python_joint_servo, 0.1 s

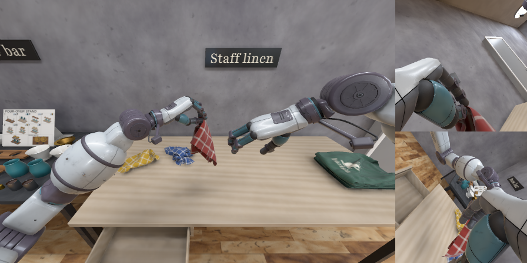R joints 122 74 -83 130 111 -51 -43, 552 -170 1220, 42 14 -90, -3 99 14, 80, tips 21 8 153, 30 108 155, 6 108 155. L joints 71 40 -37 119 63 -32 6, 714 -14 1258, 47 -66 -58, -34 47 -81, 0, tips 22 -52 151, 31 -69 155, 5 -64 153. Torso joints 483. Base. Head 0 29. Camera 205 0 1474, 88 0 -48, 0 -100 0
right.servo_j([2.132, 1.294, -1.443, 2.272, 1.944, -0.883, -0.754])
right.gripper.move(0.080)
right.move_thumb(0.021, 0.008, 0.153)
right.move_index(0.030, 0.108, 0.155)
right.move_middle(0.006, 0.108, 0.155)
left.servo_j([1.242, 0.697, -0.640, 2.079, 1.103, -0.560, 0.113])
left.gripper.move(0.000)
left.move_thumb(0.022, -0.052, 0.151)
left.move_index(0.031, -0.069, 0.155)
left.move_middle(0.005, -0.064, 0.153)
torso.move(0.483)
base.move(0.000, 0.000, 0.000)
head.move(-0.001, 0.500)

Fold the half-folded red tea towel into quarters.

right.servo_j([2.113, 1.308, -1.446, 2.295, 1.905, -0.850, -0.788])
right.gripper.move(0.068)
right.move_thumb(0.021, 0.015, 0.153)
right.move_index(0.030, 0.101, 0.155)
right.move_middle(0.006, 0.101, 0.155)
left.servo_j([1.242, 0.697, -0.640, 2.080, 1.101, -0.561, 0.114])
left.move_thumb(0.026, -0.085, 0.135)
left.move_index(0.028, -0.041, 0.142)
left.move_middle(0.006, -0.055, 0.148)
